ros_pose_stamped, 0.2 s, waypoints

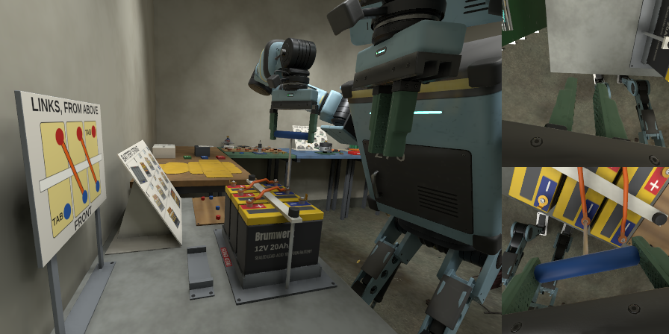R 370 -160 318, -1 0 -100, 50 -87 0, 99. L 470 176 333, -1 0 -100, -34 -94 1, 20. Base. Camera 751 364 352, -44 -88 -19, -90 44 5
right_pose: {position: {x: 0.3701, y: -0.1601, z: 0.3184}, orientation: {x: -0.966, y: -0.259, z: 0.003, w: 0.000}}
right_gripper: {position: 0.0991}
left_pose: {position: {x: 0.4704, y: 0.1763, z: 0.3326}, orientation: {x: 0.985, y: -0.174, z: -0.003, w: 0.002}}
left_gripper: {position: 0.0198}
base: {forward: 0.0000, left: 0.0000, turn_left: 0.000}

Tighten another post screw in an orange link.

right_pose: {position: {x: 0.3696, y: -0.1610, z: 0.3155}, orientation: {x: -1.000, y: -0.009, z: 0.000, w: -0.001}}
right_gripper: {position: 0.0891}
left_pose: {position: {x: 0.4706, y: 0.1763, z: 0.3327}, orientation: {x: 0.985, y: -0.174, z: -0.003, w: 0.002}}
base: {forward: 0.0001, left: 0.0000, turn_left: 0.000}
